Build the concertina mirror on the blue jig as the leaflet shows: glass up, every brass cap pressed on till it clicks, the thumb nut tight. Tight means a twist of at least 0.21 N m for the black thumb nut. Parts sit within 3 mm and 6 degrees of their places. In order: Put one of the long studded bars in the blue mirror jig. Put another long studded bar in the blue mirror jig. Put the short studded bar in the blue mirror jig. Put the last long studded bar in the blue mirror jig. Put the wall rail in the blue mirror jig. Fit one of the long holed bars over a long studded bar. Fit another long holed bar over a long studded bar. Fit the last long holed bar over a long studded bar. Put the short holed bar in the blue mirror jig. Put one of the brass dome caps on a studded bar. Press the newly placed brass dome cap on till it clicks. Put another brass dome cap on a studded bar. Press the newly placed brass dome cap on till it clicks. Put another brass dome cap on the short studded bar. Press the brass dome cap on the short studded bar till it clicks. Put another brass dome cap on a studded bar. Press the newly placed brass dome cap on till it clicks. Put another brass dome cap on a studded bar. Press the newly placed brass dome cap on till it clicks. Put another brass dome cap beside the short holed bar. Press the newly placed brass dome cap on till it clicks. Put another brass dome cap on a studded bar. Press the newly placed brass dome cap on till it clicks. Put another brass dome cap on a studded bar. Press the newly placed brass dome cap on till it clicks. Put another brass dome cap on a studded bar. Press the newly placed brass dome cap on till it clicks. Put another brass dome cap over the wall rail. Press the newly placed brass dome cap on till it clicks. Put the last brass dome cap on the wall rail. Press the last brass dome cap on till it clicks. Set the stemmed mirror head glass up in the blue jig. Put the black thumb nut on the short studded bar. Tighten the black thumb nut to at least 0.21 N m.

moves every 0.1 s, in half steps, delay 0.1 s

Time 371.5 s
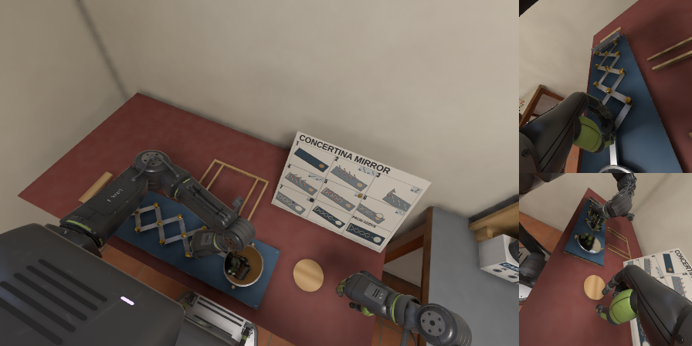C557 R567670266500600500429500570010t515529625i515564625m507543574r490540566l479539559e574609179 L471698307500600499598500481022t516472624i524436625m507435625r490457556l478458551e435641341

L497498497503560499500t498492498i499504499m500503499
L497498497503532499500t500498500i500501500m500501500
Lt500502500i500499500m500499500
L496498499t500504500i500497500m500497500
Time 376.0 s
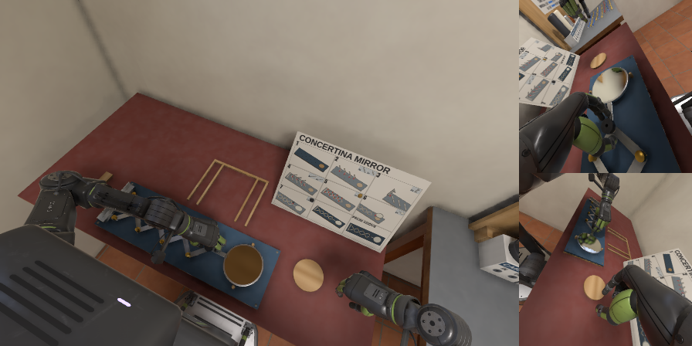C557 R567670266500600500428500570010t515529625i515564625m507543574r490540566l479539559e574609180 L471698307499600500401499510037t515479624i524427625m506427625r490460566l479461559e374654332

Lt500496500i500505500m500505500
Lt500496500m500505500
Li500505500m500505500
Lt499496500i500505500m500505500
Lt499496500i500505500m500505500r500501500
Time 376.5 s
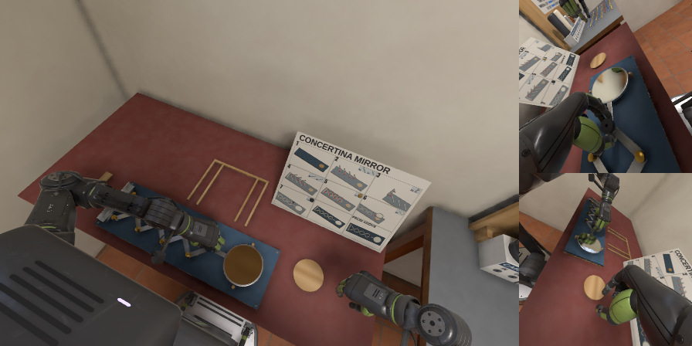C557 R567670266500600500429500570010t515529625i515564625m507543574r490540566l479539559e574609180 L471698306499600500401499510027t516474624i524432625m506433625r490459566l479461560e374654332

Lt500496500i500505500m500501500
Lt500497499i499501499m500502499
Lt501493498i499503499m500503498r500500498l500499499
Lt501490497i499504498m500505497r500500497l501500497
Lt501492498i500504499m500504498
L498498499500512500500m500505499r500500497l501500497
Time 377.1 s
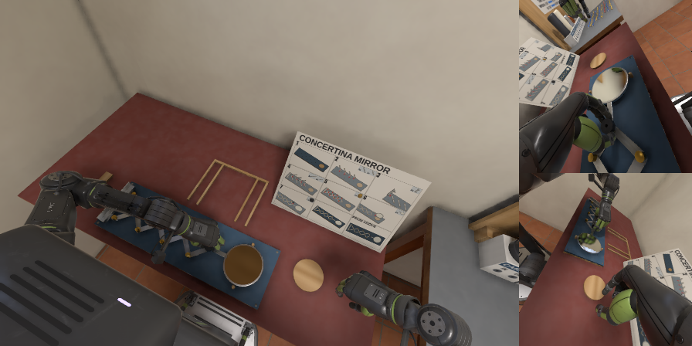C557 R567670266500600500429500570010t515529625i515564625m507543574r490540566l479539559e574609180 L471698306499600500401499510023t515472624i524434625m506434625r490460565l479461558e374654332

L498498499500528500500r500500497l501500497
L498498499500554500500i499504499
L496498499500578500500r500500497l500500498
L498498499500590500500
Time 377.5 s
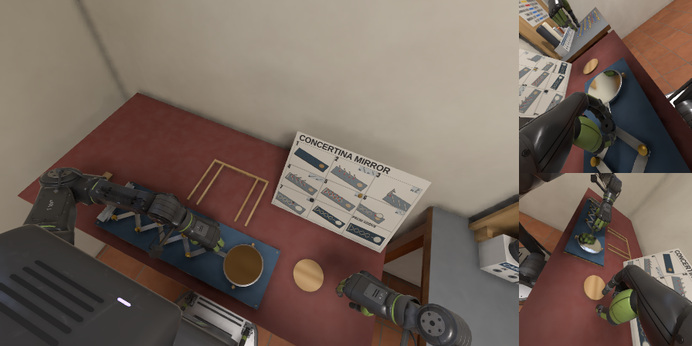C557 R567670266500600500429500570010t515529625i515564625m507543574r490540566l479539559e574609180 L471698307499600501405499531023t516472624i524434625m506435625r491460561l480461555e375651334

L498498499500594500500t500491498i499505499r500500497l500499498
L498498499498596499500t499490498m500505498r499499498
L498498499498596499500t499489497i499506499l500499498
L498498499500596500500r499499499
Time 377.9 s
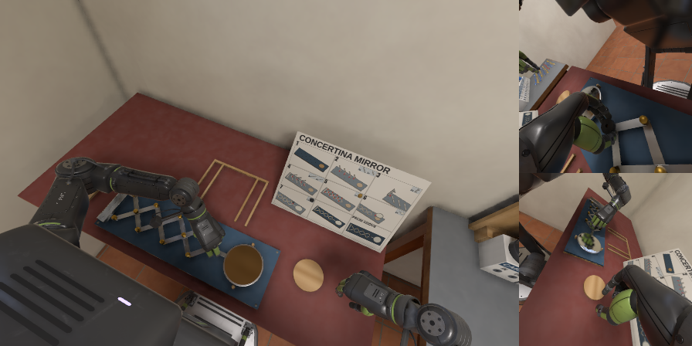C557 R567670266500600500429500570010t515529625i515564625m507543574r490540566l479539559e574609180 L471698307500600501446499584022t516473624i523435625m506435625r491460558l479460553e387648340

L498498499500594500500r500499499l500499499
L498498499500594500500r500499499
L497498497502596501500
L499498497502596501500
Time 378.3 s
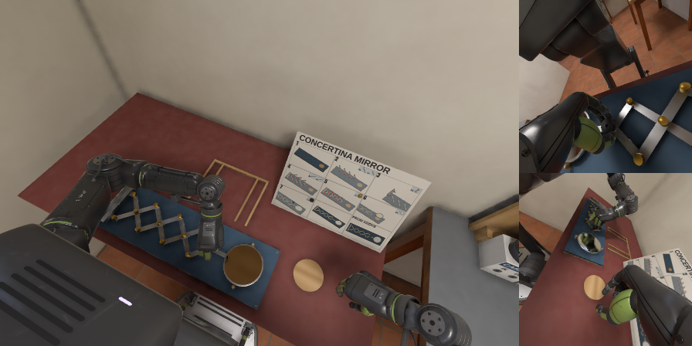C557 R567670266500600500428500570010t515529625i515564625m507543574r490540566l479539559e574609180 L471698307500600499513500599022t516472624i523435625m506436625r490459557l478459551e405648343

L498498499502594501500r500499499l500499499
L498498499502594501500
L496498499502596501500
L498498499500596500500
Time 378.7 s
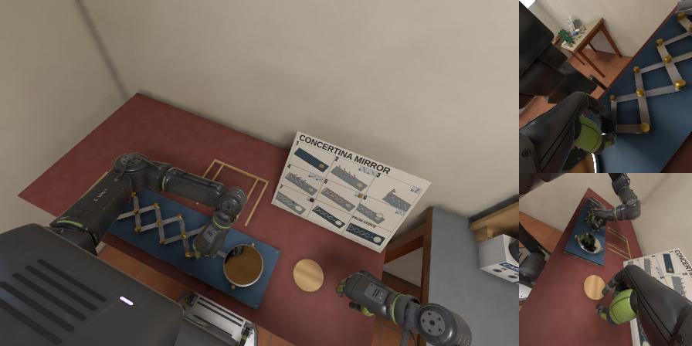C557 R567670266500600500428500570010t515529625i515564625m507543574r490540566l479539559e574609179 L471698307500600500574500567022t516473624i523435626m506436625r490458556l478458551e422647343

L499498497500594500500
L499498497503594499500
L498498499503596499500
L498498499500590500500
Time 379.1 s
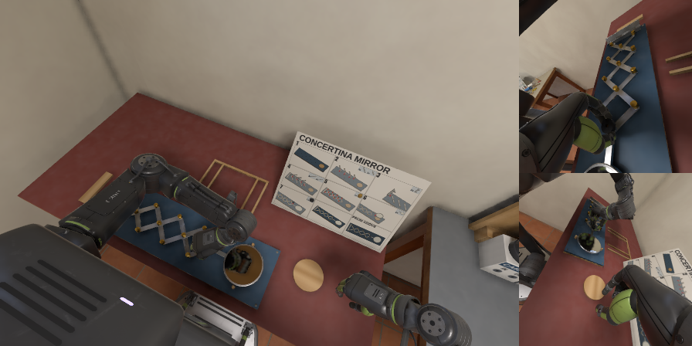C557 R567670266500600500429500570010t515529625i515564625m507543574r490540566l479539559e574609179 L471698307500600500600500503022t516472624i523435626m506436625r490458556l478458551e433643341

L498498499500574500500t498489497i500505498r500499500
L497498497500552500500t499494499i500503499m500503499
L497498497500526500500t500499500i500501500m500501500r500501500
Lt500502500i499498500m500498500r500501500
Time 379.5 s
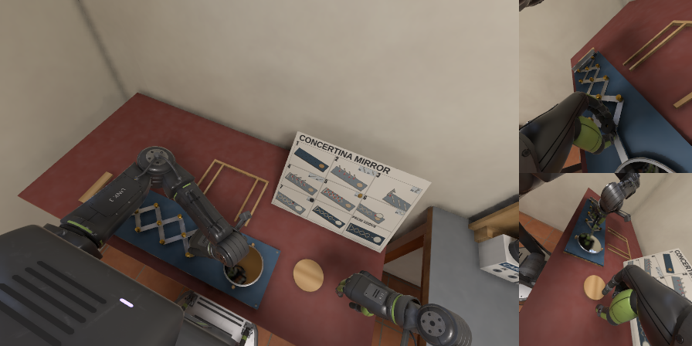C557 R567670266500600500428500570010t515529625i515564625m507543574r490540566l479539559e574609180 L471698307499600500587501450022t516472624i524435625m506435625r490457556l478458551e439636341

L498498499t500504500i499496500m500496500
Lt500509500i500490500m500490500r500500502l500501501
Lt499508500m500490500r500501502l500501503
Lt499505500i500494500m500494500r500501506l501502506
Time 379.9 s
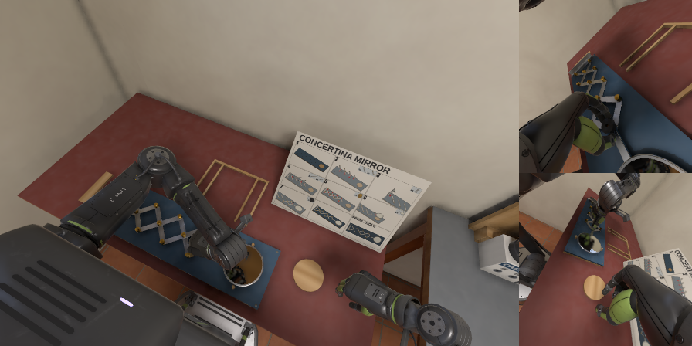C557 R567670266500600500428500570010t515529625i515564625m507543574r490540566l479539559e574609180 L471698307499600500585501447031t516477624i523430626m506431625r490458556l478458551e440636341

Li500499500r500501504l501501504
Ll500501502
Lr500500502l501502503
L496498499501494498500
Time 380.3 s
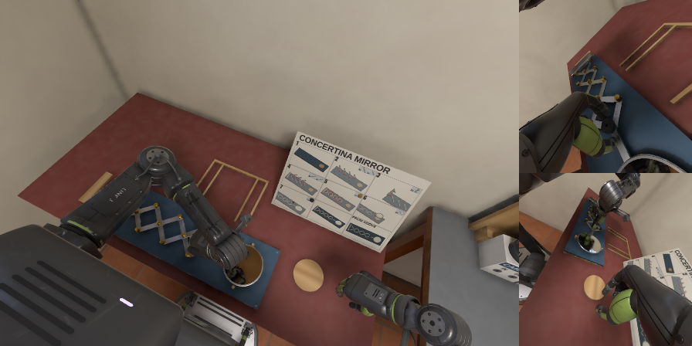C557 R567670266500600500429500570010t515529625i515564625m507543574r490540566l479539559e574609180 L471698307499600500585501448042t515482624i523424626m506425625r490460561l479460556e440636341

L496498499501480498500r500500502
L498498499500458500500r500500502l500500501
L498498499500430500500r500500502l500499501
L498498499500412500500r500500502
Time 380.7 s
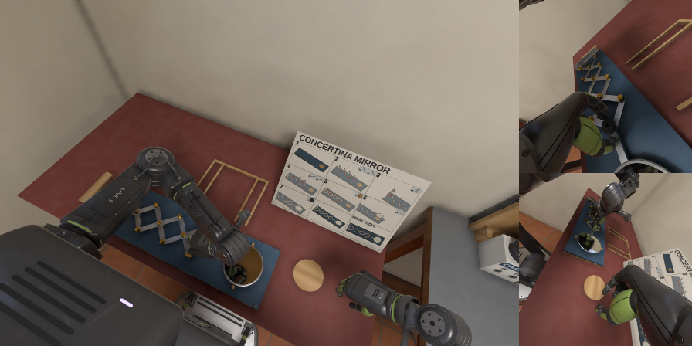C557 R567670266500600500429500570010t515529625i515564625m507543574r490540566l479539559e574609180 L471698306499600500592500462042t515482624i524425626m506425625r490460564l479462558e438637341

L498500499500406500500l500499501
L498500499501406498500
L496498499501406498500
L496498499501408498500
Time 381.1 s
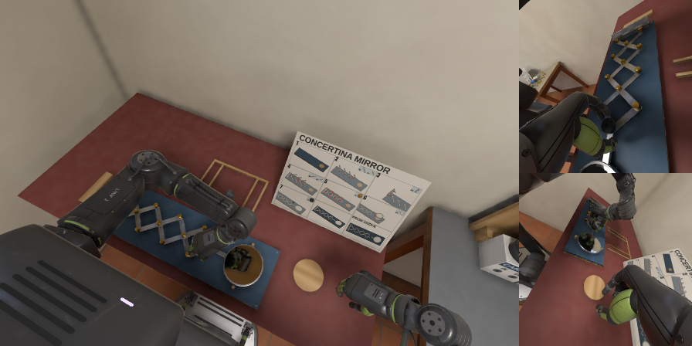C557 R567670266500600500428500570010t515529625i515564625m507543574r490540566l479539559e575609180 L471698307499600500596500528042t515482624i524425626m506425625r490460566l479461559e431642342

L497498501501408498500
L497498501498406499500
L496498499498406499500
L496500499501406498500
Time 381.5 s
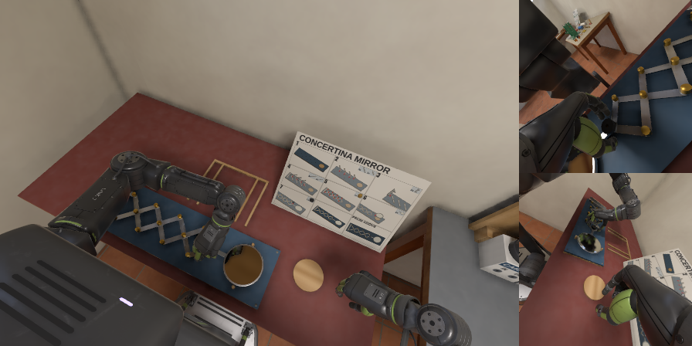C557 R567670266500600500428500570010t515529625i515564625m507543574r490540566l479539559e574609180 L471698307500600500555500583042t515482624i524425626m506425625r490460566l479461560e417646344

L496498499501406498500
L498498499501406498500
L498498499500406500500
L498500499500406500500
